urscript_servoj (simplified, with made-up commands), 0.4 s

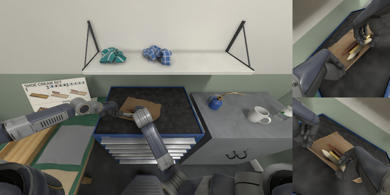R joints -59 24 22 99 -24 -83 35, 463 66 999, 5 18 -98, 100 -3 4, 22, tips 15 28 124, 21 65 126, 4 66 125, -13 65 122, -28 67 110. L joints 67 85 -110 102 87 -30 5, 484 201 1003, -2 -16 -99, -85 52 -7, 0, tips 14 -39 125, 20 -49 125, 4 -49 126, -13 -47 122, -28 -49 109. Torso joints 686. Base. Head 0 46. Camera 114 2 1549, 70 0 -72, 0 -100 0
right: servoj([-1.0275, 0.4195, 0.3866, 1.7268, -0.4275, -1.4405, 0.6068])
right: rq_move(197)
right: set_thumb([0.015, 0.028, 0.124])
right: set_index([0.021, 0.065, 0.126])
right: set_middle([0.004, 0.066, 0.125])
right: set_ring([-0.013, 0.065, 0.122])
right: set_little([-0.028, 0.067, 0.110])
left: servoj([1.1657, 1.4917, -1.9120, 1.7784, 1.5119, -0.5319, 0.0823])
left: rq_move(255)
left: set_thumb([0.014, -0.039, 0.125])
left: set_index([0.020, -0.049, 0.125])
left: set_middle([0.004, -0.049, 0.126])
left: set_ring([-0.013, -0.047, 0.122])
left: set_little([-0.028, -0.049, 0.109])
set_torso([0.686])
set_base([0.000, 0.000, 0.0000])
set_head([0.0017, 0.7980])

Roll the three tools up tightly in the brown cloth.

right: servoj([-1.0459, 0.4392, 0.3671, 1.7048, -0.5086, -1.4637, 0.6541])
right: rq_move(196)
right: set_thumb([0.015, 0.028, 0.125])
right: set_index([0.021, 0.065, 0.125])
right: set_middle([0.003, 0.065, 0.125])
right: set_ring([-0.013, 0.066, 0.122])
right: set_little([-0.028, 0.068, 0.110])
left: servoj([1.1601, 1.4370, -1.8508, 1.6817, 1.7569, -0.6270, -0.2156])
left: set_thumb([0.017, -0.059, 0.118])
left: set_index([0.020, -0.039, 0.122])
left: set_middle([0.004, -0.042, 0.123])
left: set_little([-0.027, -0.049, 0.109])
